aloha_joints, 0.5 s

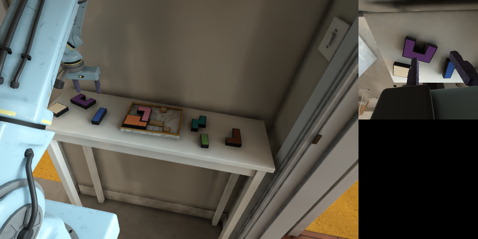R joints 1 50 32 98 -54 46 30, 584 191 911, 9 1 -100, 20 -98 0, 58. Torso joints 569. Camera -17 -231 1351, 77 7 -64, 16 -98 9
[0.012, 0.868, 0.561, 1.709, -0.936, 0.799, 0.525, 0.81, 0.569]

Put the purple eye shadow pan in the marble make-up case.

[0.056, 0.949, 0.725, 1.659, -1.058, 0.977, -0.246, 0.81, 0.569]
